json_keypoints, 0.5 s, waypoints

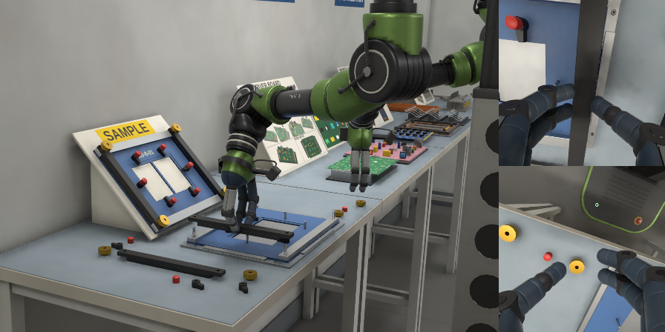R 231 -201 83, 0 0 -100, -42 91 1, 31, tips 0 -25 145, 12 24 147, -12 24 146. L 359 156 58, 1 -8 -100, -1 100 -8, 13, tips 0 16 144, 12 -14 146, -12 -14 146. Base. Camera -228 1308 468, 43 -88 -22, -89 -45 3
{"right": {"points": [230.8, -201.8, 203.3, 241.4, -224.6, 83.1, 219.7, -178.0, 83.4], "thumb": [0.0, -24.8, 145.5], "index": [11.5, 23.8, 146.6], "middle": [-11.5, 23.7, 146.4]}, "left": {"points": [358.5, 165.7, 177.9, 359.2, 172.5, 57.0, 359.5, 139.3, 59.7], "thumb": [0.0, 16.2, 144.1], "index": [11.5, -14.2, 146.0], "middle": [-11.5, -14.3, 146.1]}, "base": [0.0, 0.0, 0.000]}

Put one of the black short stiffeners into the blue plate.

{"right": {"points": [230.9, -201.9, 203.2, 241.7, -225.0, 83.1, 219.6, -177.7, 83.4], "thumb": [0.0, -25.4, 145.6], "index": [11.5, 24.1, 146.6], "middle": [-11.5, 24.2, 146.6]}, "left": {"points": [358.1, 168.0, 165.9, 358.9, 168.4, 45.5, 359.0, 148.5, 47.1], "thumb": [0.0, -11.5, 130.5], "index": [11.5, 11.2, 132.5], "middle": [-11.5, 12.1, 132.4]}, "base": [0.0, 0.1, 0.000]}
